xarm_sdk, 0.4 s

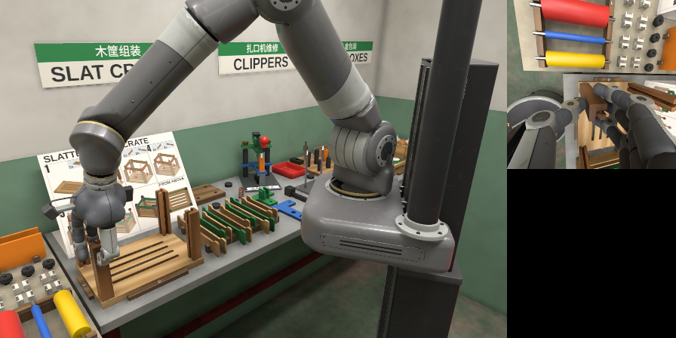R 572 280 140, 24 -6 -97, 83 -51 24, 22, tips 0 -21 176, 30 11 176, 0 25 179, -30 11 176. Base. Camera 54 801 570, 29 -89 -34, -95 -31 0
arm.set_servo_cartesian([572.5, 280.2, 139.6, 166.4, -4.0, 59.6])
arm.set_gripper_position(125)
arm.move_thumb(0.0, -20.8, 175.9)
arm.move_index(30.3, 11.2, 175.9)
arm.move_middle(0.0, 24.9, 179.1)
arm.move_ring(-30.3, 11.2, 175.9)
base.move(0.0, 0.0, 0.0)

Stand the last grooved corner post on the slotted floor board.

arm.set_servo_cartesian([572.7, 280.0, 141.8, 166.4, -4.0, 59.6])
arm.set_gripper_position(145)
arm.move_thumb(0.0, -23.3, 176.4)
arm.move_index(30.3, 13.2, 175.9)
arm.move_middle(0.0, 27.3, 179.4)
arm.move_ring(-30.3, 13.2, 175.9)
